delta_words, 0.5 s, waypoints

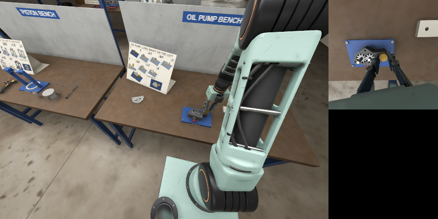R 285 583 414, 0 100 -1, 100 0 2, 26. Base. Camera 671, 0 82 58, 100 0 0

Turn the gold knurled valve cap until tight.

R right 0 tipaway 0 open 15 B500500500
